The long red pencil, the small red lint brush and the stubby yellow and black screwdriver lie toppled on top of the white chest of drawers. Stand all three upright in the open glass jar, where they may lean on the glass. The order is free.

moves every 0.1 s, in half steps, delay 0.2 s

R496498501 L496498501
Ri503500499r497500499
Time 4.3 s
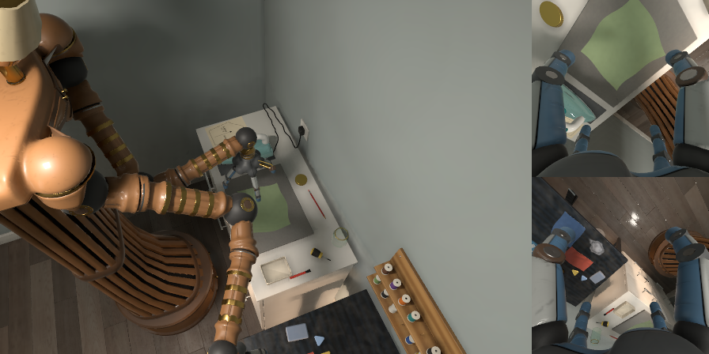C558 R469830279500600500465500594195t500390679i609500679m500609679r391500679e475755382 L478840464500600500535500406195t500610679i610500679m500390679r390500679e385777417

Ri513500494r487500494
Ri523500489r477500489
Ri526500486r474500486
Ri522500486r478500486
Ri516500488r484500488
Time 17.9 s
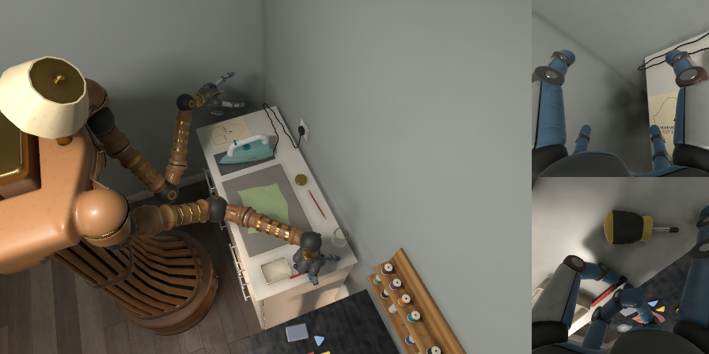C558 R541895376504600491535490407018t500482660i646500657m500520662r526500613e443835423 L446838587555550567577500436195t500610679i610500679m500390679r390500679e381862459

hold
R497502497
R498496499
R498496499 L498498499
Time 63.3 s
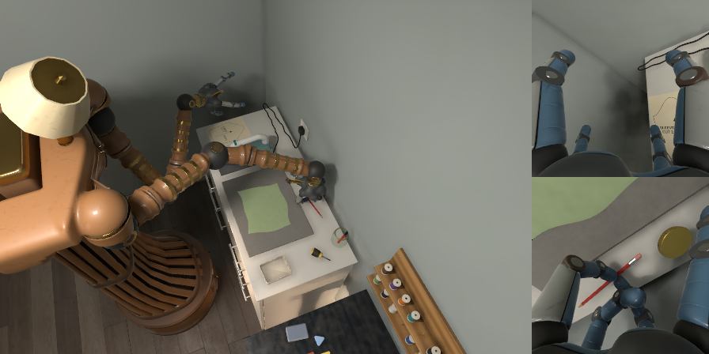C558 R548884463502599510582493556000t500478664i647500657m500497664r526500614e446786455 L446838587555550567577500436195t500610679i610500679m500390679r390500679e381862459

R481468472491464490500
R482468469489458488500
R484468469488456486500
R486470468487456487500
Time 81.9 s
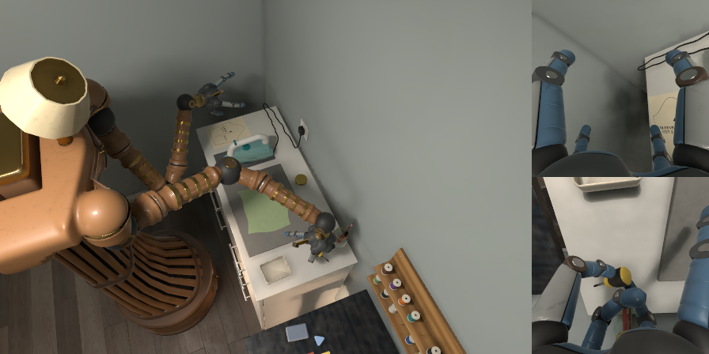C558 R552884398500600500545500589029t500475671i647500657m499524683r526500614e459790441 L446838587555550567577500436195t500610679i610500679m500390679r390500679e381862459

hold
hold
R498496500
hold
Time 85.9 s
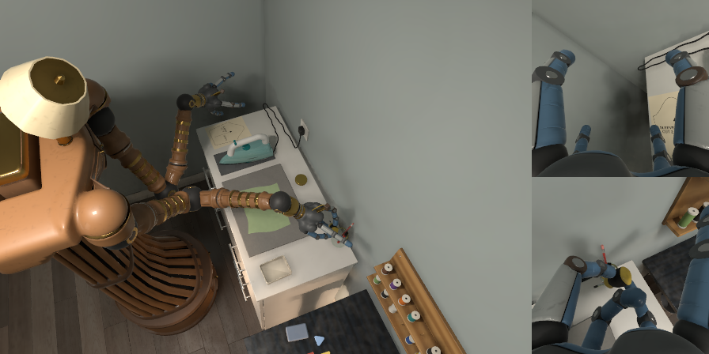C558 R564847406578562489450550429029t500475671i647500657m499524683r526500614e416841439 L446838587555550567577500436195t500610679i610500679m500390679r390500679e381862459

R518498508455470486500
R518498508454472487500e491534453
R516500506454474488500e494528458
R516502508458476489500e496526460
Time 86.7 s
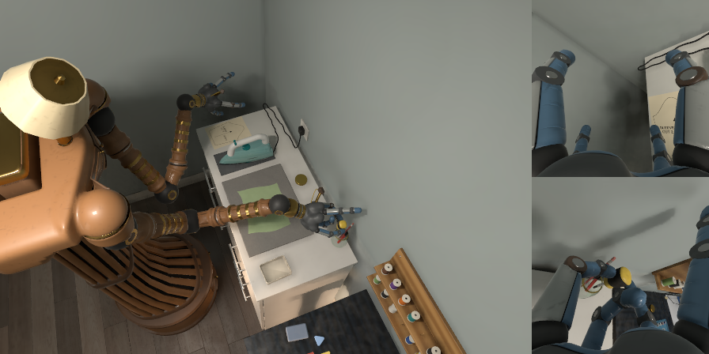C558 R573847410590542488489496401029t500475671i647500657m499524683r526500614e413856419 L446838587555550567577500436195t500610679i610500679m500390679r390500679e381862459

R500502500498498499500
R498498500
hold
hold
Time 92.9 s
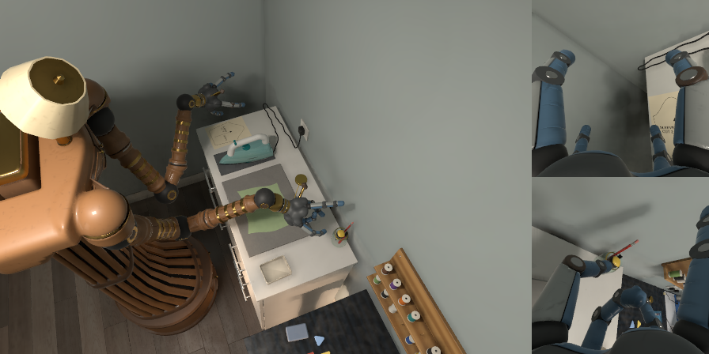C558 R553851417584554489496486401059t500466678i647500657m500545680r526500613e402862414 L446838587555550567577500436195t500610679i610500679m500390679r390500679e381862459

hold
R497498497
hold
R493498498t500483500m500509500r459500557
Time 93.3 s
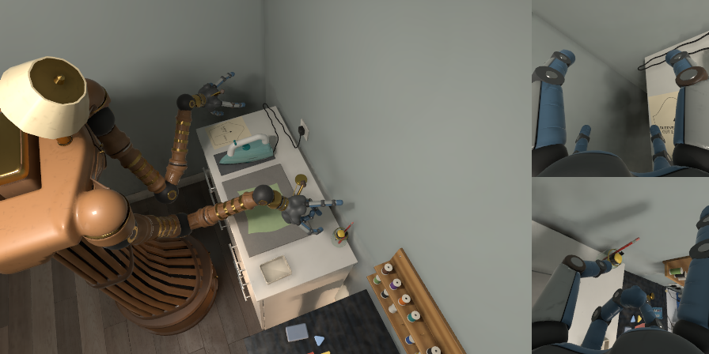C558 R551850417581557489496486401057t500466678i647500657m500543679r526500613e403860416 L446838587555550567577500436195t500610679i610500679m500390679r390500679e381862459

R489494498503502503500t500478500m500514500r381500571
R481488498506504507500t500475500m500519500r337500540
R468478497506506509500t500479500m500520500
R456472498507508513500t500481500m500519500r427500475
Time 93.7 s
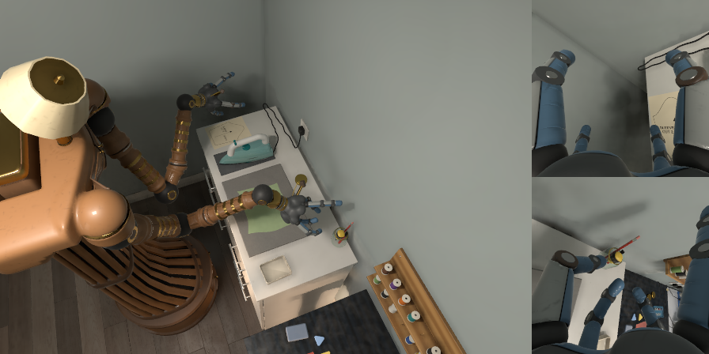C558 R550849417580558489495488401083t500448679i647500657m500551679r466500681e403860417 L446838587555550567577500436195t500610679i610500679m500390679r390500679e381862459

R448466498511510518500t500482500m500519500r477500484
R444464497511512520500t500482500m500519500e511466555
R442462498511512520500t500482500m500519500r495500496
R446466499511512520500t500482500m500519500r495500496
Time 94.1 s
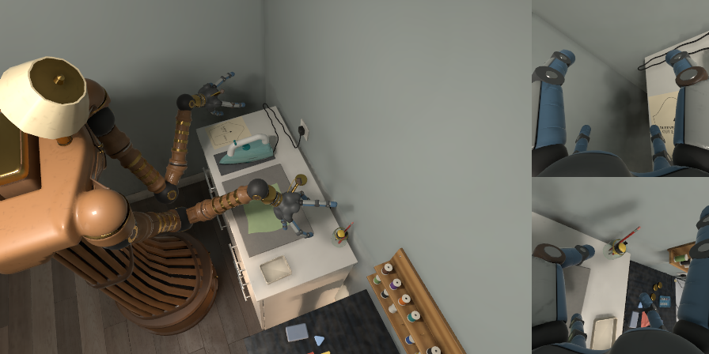C558 R540843417573567488490494401130t500425679i647500657m500574679r362500664e403857422 L446838587555550567577500436195t500610679i610500679m500390679r390500679e381862459

R454470497510512516500t500485500m500519499
R464478496507510513500t500483500m500519499r495500496
R474484496504506509500t500486500m500515499r495500496
R487490497502502508500t500490500
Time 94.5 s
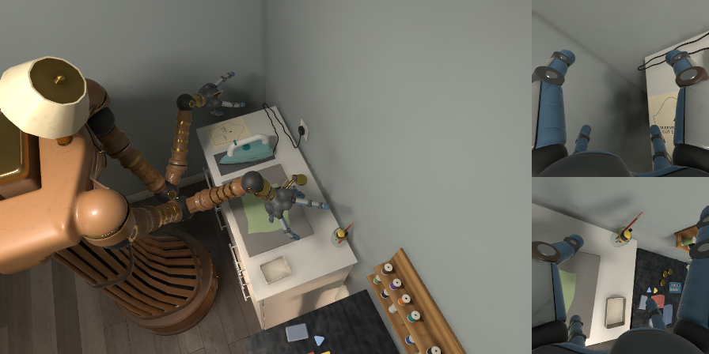C558 R528837416563577488482500402180t500400679i647500657m500600679r358500661e405850433 L446838587555550567577500436195t500610679i610500679m500390679r390500679e381862459

R495496497501502504500
Rt500498500
hold
hold
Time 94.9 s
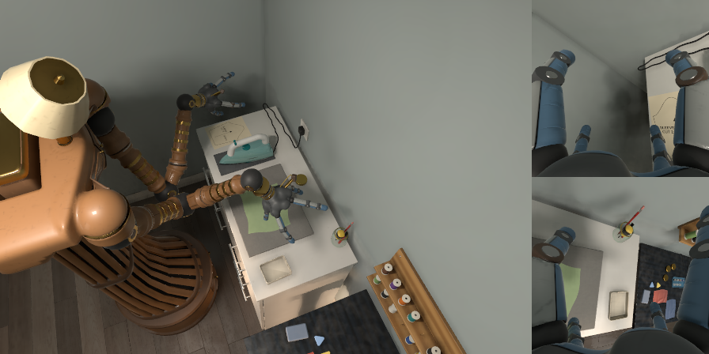C558 R526836416560579488480500402195t500390679i647500657m500610678r354500658e406848435 L446838587555550567577500436195t500610679i610500679m500390679r390500679e381862459

Rt500501500
hold
hold
hold
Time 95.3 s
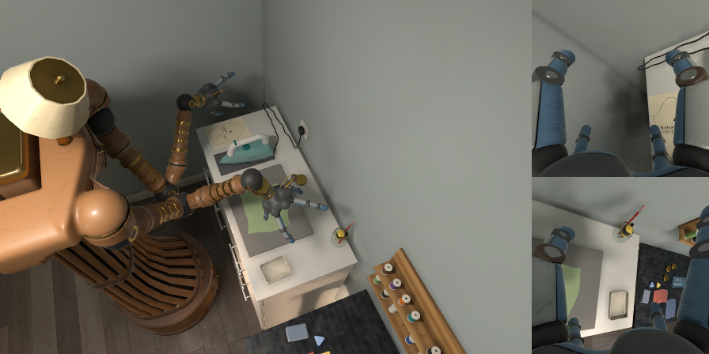C558 R526836416560579488480500402195t500390679i647500657m500610678r354500658e406848435 L446838587555550567577500436195t500610679i610500679m500390679r390500679e381862459

hold
hold
hold
hold
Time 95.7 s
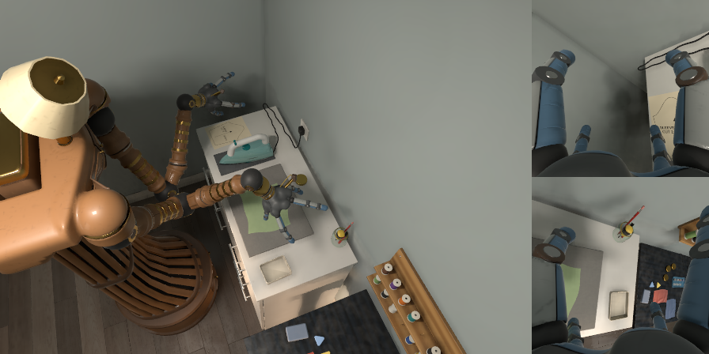C558 R526836416560579488480500402195t500391679i647500657m500610678r354500658e406848435 L446838587555550567577500436195t500610679i610500679m500390679r390500679e381862459

done
